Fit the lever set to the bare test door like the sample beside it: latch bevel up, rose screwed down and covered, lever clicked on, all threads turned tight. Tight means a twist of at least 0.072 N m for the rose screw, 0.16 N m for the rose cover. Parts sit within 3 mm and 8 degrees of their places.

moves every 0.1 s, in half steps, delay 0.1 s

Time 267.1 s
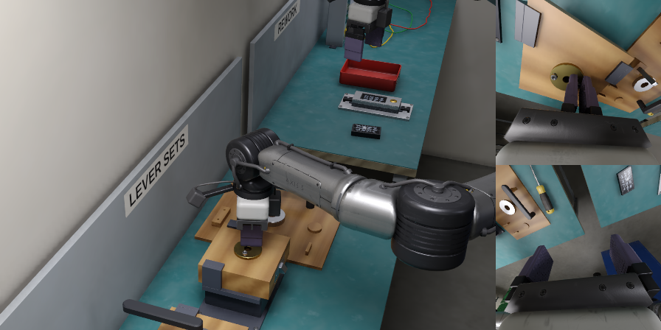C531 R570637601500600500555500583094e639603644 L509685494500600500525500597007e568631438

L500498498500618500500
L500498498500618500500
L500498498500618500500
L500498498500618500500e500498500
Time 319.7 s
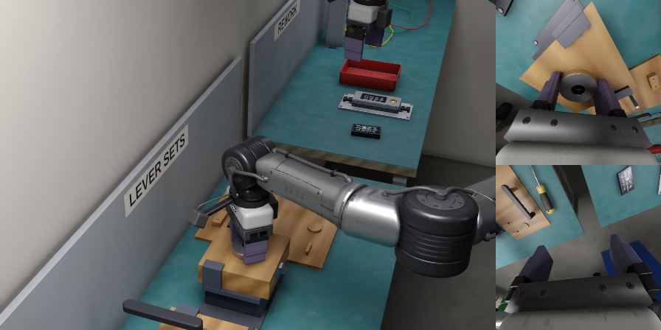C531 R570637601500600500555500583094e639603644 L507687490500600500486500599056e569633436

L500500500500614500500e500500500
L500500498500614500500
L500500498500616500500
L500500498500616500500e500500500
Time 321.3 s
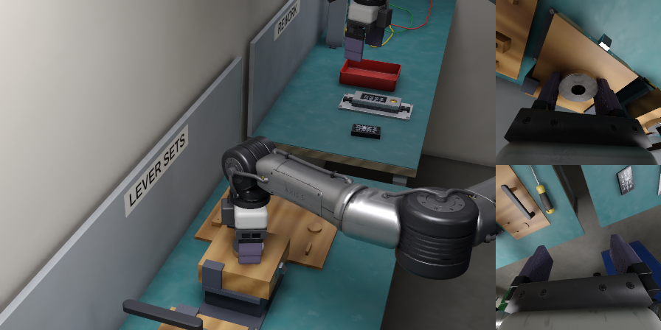C531 R570637601500600500555500583094e639603644 L507687490501600500485500401056e569634436

L498500500500566502500e500496500
L498500500500536502500
L498500500500512500500
hold
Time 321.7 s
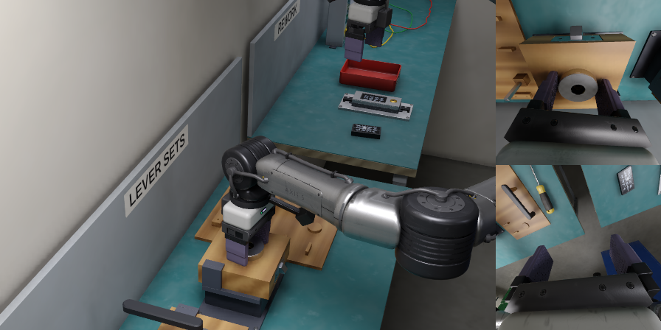C531 R570637601500600500555500583094e639602644 L507687490500600500446500416065e569633436

hold
hold
hold
L500500500500458500500
L500500500500416500500
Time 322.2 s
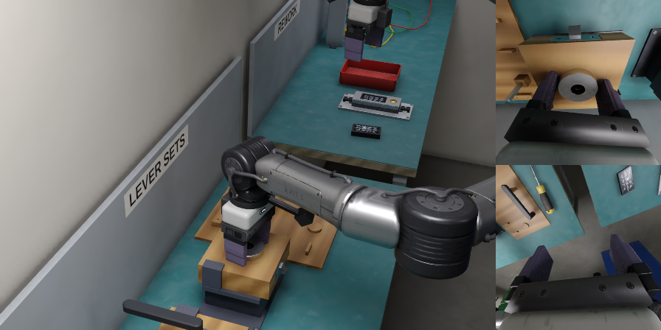C531 R570637601500600500555500583094e639602644 L507687490500600500449500414065e569634436

L502500500500400500500
L500500500500400500500e502494500
L500500500500400500500
L500498500500400500500
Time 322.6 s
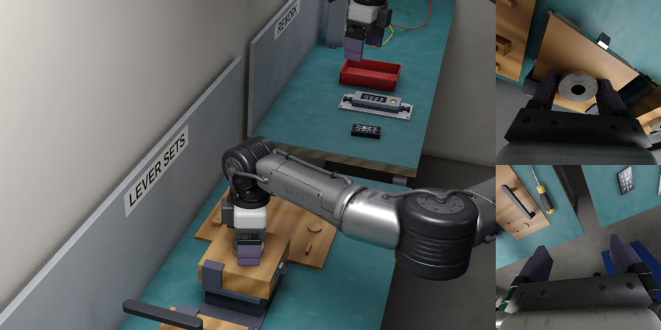C531 R570637601500600500555500583094e639603644 L507687490500600500520500402065e569633436

L500500500500400500500
L500500500500400500500
L500500500500400500500e500496500
L500500500500400500500
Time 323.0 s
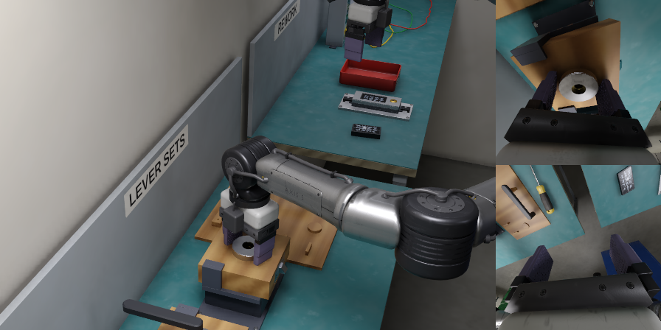C531 R570637601500600500555500583094e639603644 L507687490500600500582500442065e569633436

L500500500500400500500
L500502500500406500486
L500500500500442500500
L500500500500480500500
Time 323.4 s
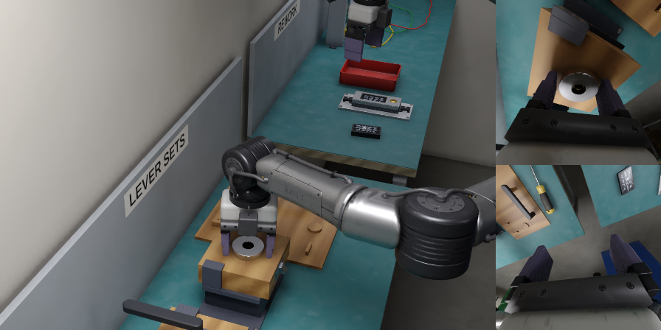C531 R570637601500600500555500583094e639602644 L507687490500600500600500508065e569634436

hold
L500500500500500500500
hold
L500500500500508500500
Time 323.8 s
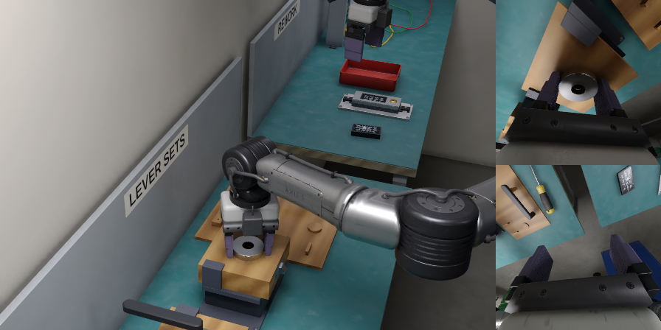C531 R570637601500600500555500583094e639602644 L507687490500600500599500511057e569634436

L500500500500546500493e500492502
L500500500500586500504
L500500500500606500500
L500500500500608500500
